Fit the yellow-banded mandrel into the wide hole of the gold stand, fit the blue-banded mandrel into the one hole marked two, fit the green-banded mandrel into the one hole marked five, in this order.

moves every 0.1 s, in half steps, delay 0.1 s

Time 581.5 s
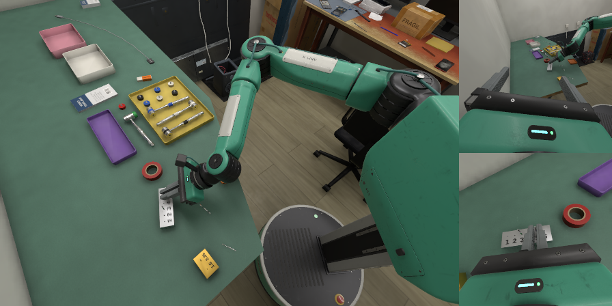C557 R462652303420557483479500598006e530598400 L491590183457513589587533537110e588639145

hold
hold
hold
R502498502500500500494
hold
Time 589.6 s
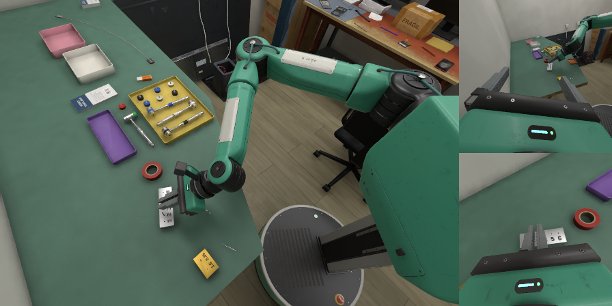C557 R463646295420557483479500598006e526596394 L491590183457513589587533537110e588639145

R500520502
R500520502
R502520502
R502518502e500508496
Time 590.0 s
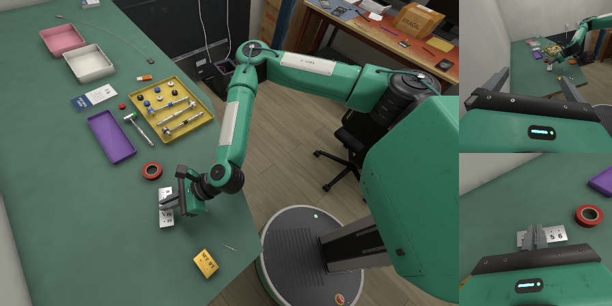C557 R463650295420557483479500598006e526599393 L491590183457513589587533537110e588639145

R502514502e497502492
R502506502e497500494
Re500504498
hold
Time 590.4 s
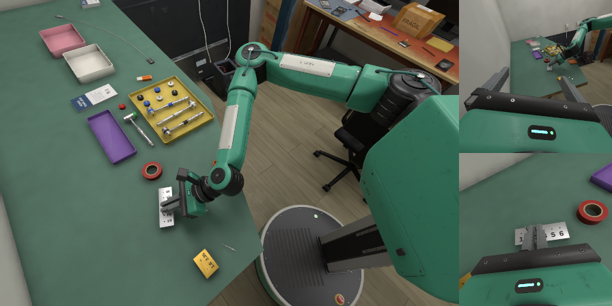C557 R463653295420557483479500598006e526599393 L491590183457513589587533537110e588639145

hold
R500498502500500500494
hold
hold
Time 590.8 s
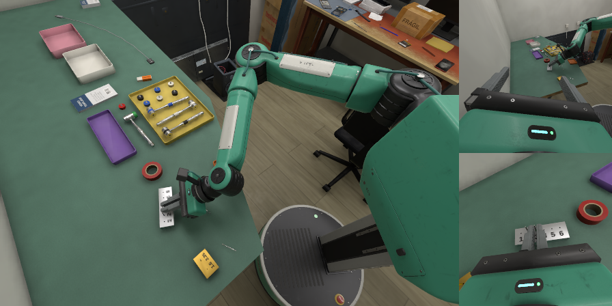C557 R463653295420558483479500598001e526599393 L491590183457513589587533537110e588639145

hold
R502498502
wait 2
R502494502
R502488502
R502482502
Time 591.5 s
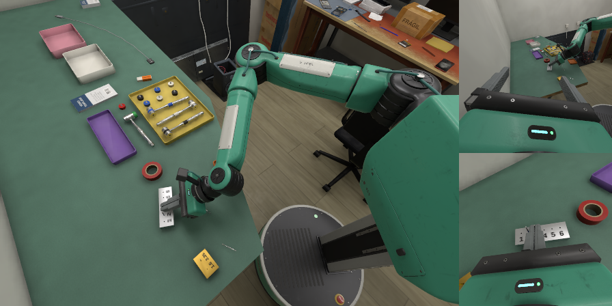C557 R463652295420558483479500598001e526599393 L491590183457513589587533537110e588639145

R502480502
R502476502
R500472504
R496468521
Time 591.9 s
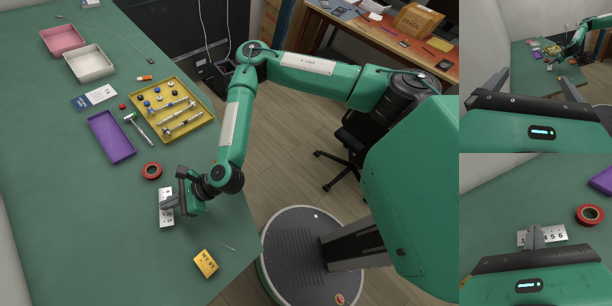C557 R463648295420557483479500598001e526597394 L491590183457513589587533537110e588639145

R494472537e514480529
R493490545e518488534
R495512541e518502528
R495520527e510508513
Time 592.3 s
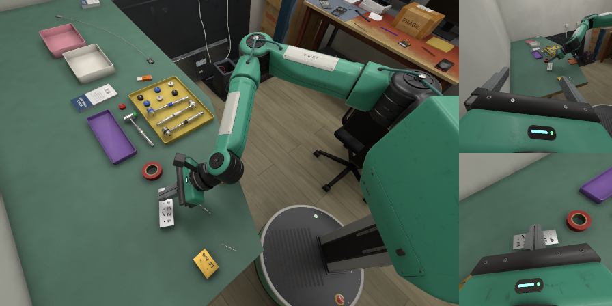C557 R462645302420557483479500598001e529594400 L491590183457513589587533537110e588639145

R499516510e502508502
R500508502e500508498
Re498500496
hold
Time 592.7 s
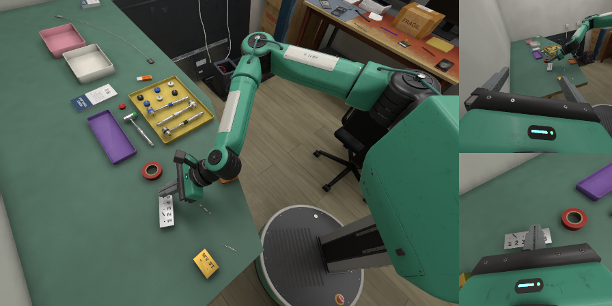C557 R461648304420558483479500598001e530595401 L491590183457513589587533537110e588639145

hold
hold
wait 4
R504502502
R504504500
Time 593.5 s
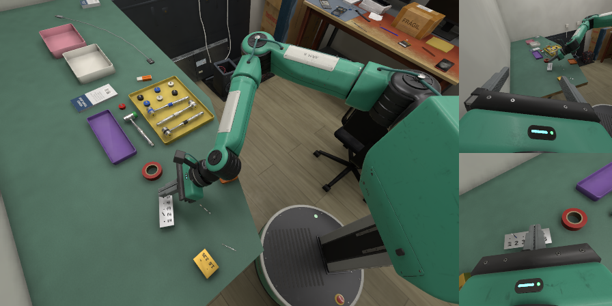C557 R461648304420558483479500598001e530595401 L491590183457513589587533537110e588639145

R504504500
R502504502
hold
hold
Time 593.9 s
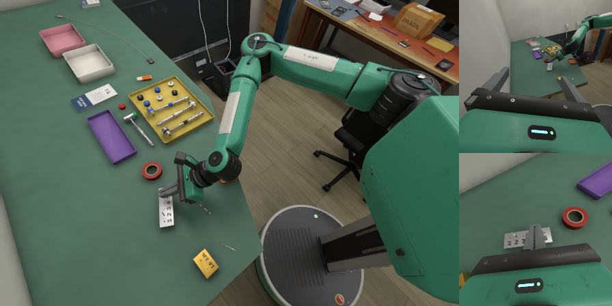C557 R462649303420558483479500598001e530596401 L491590183457513589587533537110e588639145

R502500502
hold
R502502502
R502504502
hold
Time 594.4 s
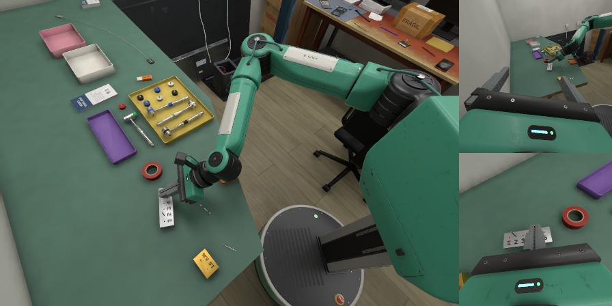C557 R462650303420557483479500598001e530596401 L491590183457513589587533537110e588639145

R502500502
hold
hold
R502502502
R502506502
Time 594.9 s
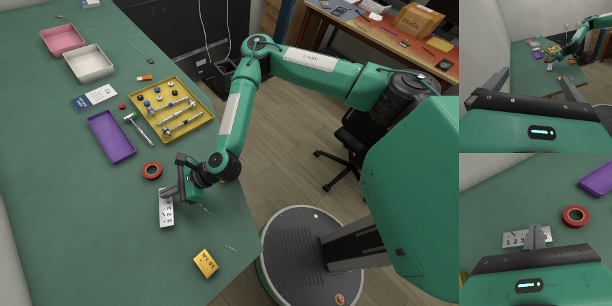C557 R462650303420557483479500598001e530597400 L491590183457513589587533537110e588639145

R502510502
R502512502
R502510502
R502506502
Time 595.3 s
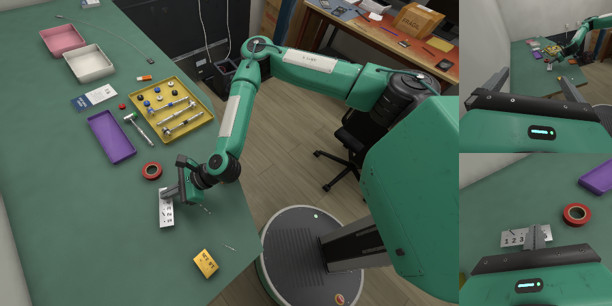C557 R462653303420557483479500598001e530598400 L491590183457513589587533537110e588639145

hold
hold
R502502502500500500510
R502502502500500500507
hold
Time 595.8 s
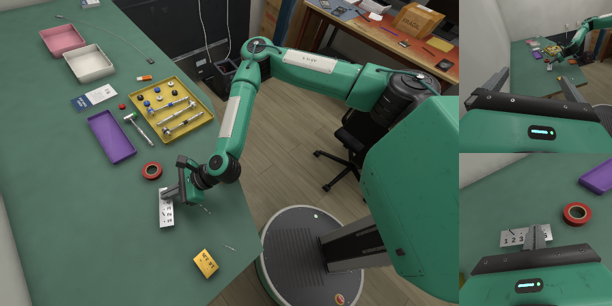C557 R462653303420557483479500598009e530599400 L491590183457513589587533537110e588639145

hold
hold
hold
R500488502
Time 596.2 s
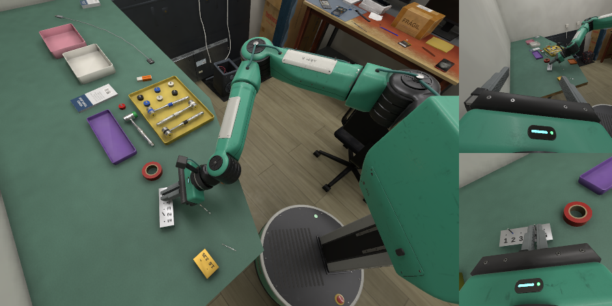C557 R462653303420557483479500598006e530599400 L491590183457513589587533537110e588639145

R500476502
R502456502
R506440501e498466504
R515424506e504456514
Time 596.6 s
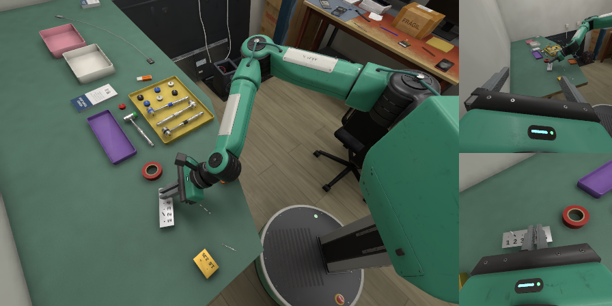C557 R462647303420557483479500598006e530594401 L491590183457513589587533537110e588639145

R526420515500500500517e511454523
R545430525e520464532
R562442533500500500526e529472541 Le496498500
R571450538e534478544
